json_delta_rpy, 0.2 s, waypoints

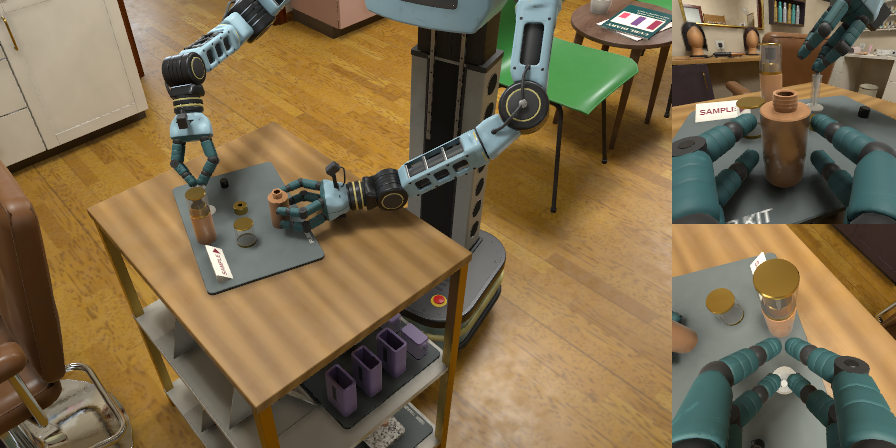R 627 -213 887, 45 39 -80, 65 -76 0, 2, tips 19 -10 131, 19 9 131, -19 10 132, -19 -11 132. L 553 -49 830, 65 -76 -9, -76 -65 0, 45, tips 19 30 131, 19 -31 131, -19 -31 131, -19 33 132. Base. Camera 1267 643 1647, -59 -46 -66, -58 81 -5

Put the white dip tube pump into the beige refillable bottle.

{"right": {"position": {"x": -0.4, "y": -0.6, "z": -3.7}, "grip": 0.00, "thumb": {"thumb_x": 0.0, "thumb_y": 5.0, "thumb_z": 0.0}, "index": {"index_x": 0.0, "index_y": -4.3, "index_z": 0.0}, "middle": {"middle_x": 0.0, "middle_y": -0.7, "middle_z": -0.5}, "ring": {"ring_x": 0.0, "ring_y": 0.7, "ring_z": -0.5}}, "left": {"position": {"x": 4.4, "y": -6.1, "z": -0.4}, "rotation": {"roll": 0.1, "pitch": 0.1, "yaw": 0.0}, "grip": 0.32, "thumb": {"thumb_x": 0.0, "thumb_y": -5.0, "thumb_z": 0.0}, "index": {"index_x": 0.0, "index_y": 5.0, "index_z": 0.0}, "middle": {"middle_x": 0.0, "middle_y": 5.0, "middle_z": 0.0}, "ring": {"ring_x": 0.0, "ring_y": -5.0, "ring_z": 0.0}}}
